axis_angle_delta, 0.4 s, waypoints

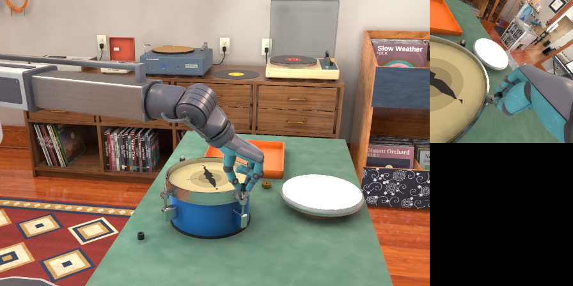R 742 -466 145, 0 1 -100, 100 8 0, 8, tips 16 37 121, 23 61 122, 6 59 123, -8 28 66, -17 30 58. Base. Camera 444 -1351 592, 24 91 -35, 97 -25 0

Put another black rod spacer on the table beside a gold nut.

position: -0.4 1.8 3.7; gripper: 0.0; thumb: 0.0 0.7 -0.2; index: 0.0 -0.2 0.0; middle: 0.0 -0.6 -0.2; ring: 0.0 0.1 -0.3; little: 0.0 0.1 -0.1
base: 0.0 0.0 0.0
